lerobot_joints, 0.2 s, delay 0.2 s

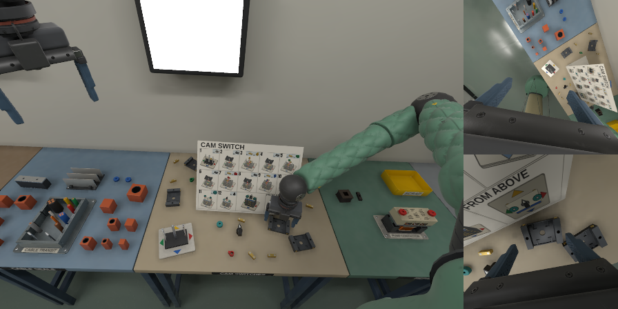R joints 66 76 -108 136 -127 67 -53, 417 -348 932, 0 0 -100, -85 -53 0, 96. L joints 111 36 -91 102 -71 98 -113, 735 91 1467, 0 0 -100, 0 -100 0, 110. Torso joints 886. Base. Camera 274 112 1681, 49 -54 -69, -70 -71 5
{"right_j1.pos": 66.2, "right_j2.pos": 75.6, "right_j3.pos": -108.5, "right_j4.pos": 136.1, "right_j5.pos": -126.5, "right_j6.pos": 67.2, "right_j7.pos": -52.7, "right_grip.pos": 87, "left_j1.pos": 111.0, "left_j2.pos": 36.3, "left_j3.pos": -90.5, "left_j4.pos": 101.9, "left_j5.pos": -71.1, "left_j6.pos": 97.9, "left_j7.pos": -113.1, "left_grip.pos": 100, "t1.pos": 885.9, "forward.pos": 0.0, "left.pos": 0.0, "turn_left.pos": 0.0}

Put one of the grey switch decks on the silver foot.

{"right_j1.pos": 66.0, "right_j2.pos": 75.8, "right_j3.pos": -108.6, "right_j4.pos": 135.9, "right_j5.pos": -126.9, "right_j6.pos": 66.8, "right_j7.pos": -52.8, "right_grip.pos": 87, "left_j1.pos": 111.1, "left_j2.pos": 36.4, "left_j3.pos": -90.5, "left_j4.pos": 102.1, "left_j5.pos": -71.1, "left_j6.pos": 97.9, "left_j7.pos": -112.9, "left_grip.pos": 100, "t1.pos": 885.9, "forward.pos": 0.0, "left.pos": 0.0, "turn_left.pos": 0.0}
